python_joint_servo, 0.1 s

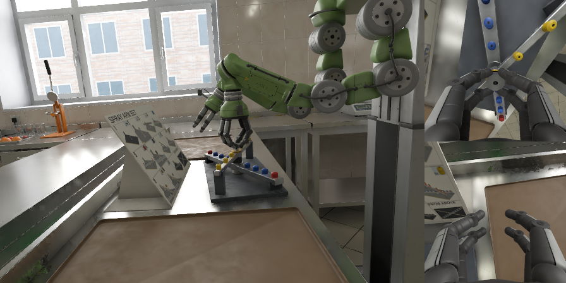R joints -2 -6 48 83 142 106 -117, 628 -199 149, 61 -6 -79, -10 -100 0, 35, tips 18 -25 147, 18 25 147, -18 26 147, -18 -25 147. L joints -16 -11 76 52 110 159 149, 488 78 118, 0 0 -100, -92 -39 0, 9, tips 20 11 145, 18 -13 144, -18 -10 144, -18 10 144. Torso joints 734. Base. Camera 537 1016 327, 3 -98 -20, -100 -2 -7
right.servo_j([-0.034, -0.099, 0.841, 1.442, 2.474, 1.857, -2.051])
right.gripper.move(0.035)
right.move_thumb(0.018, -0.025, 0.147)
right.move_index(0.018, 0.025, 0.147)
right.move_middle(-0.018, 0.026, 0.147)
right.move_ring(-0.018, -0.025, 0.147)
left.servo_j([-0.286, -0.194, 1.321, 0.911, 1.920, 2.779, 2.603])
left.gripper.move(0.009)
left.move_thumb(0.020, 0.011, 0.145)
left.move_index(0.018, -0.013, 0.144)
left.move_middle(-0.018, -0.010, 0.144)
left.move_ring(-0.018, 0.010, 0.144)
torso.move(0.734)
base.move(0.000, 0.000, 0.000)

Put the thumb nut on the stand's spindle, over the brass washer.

right.gripper.move(0.034)
right.move_thumb(0.018, -0.026, 0.147)
right.move_index(0.018, 0.026, 0.147)
left.servo_j([-0.286, -0.191, 1.300, 0.926, 1.929, 2.770, 2.612])
left.gripper.move(0.000)
left.move_thumb(0.019, 0.000, 0.140)
left.move_index(0.018, 0.004, 0.136)
left.move_middle(-0.018, 0.004, 0.137)
left.move_ring(-0.018, -0.005, 0.137)
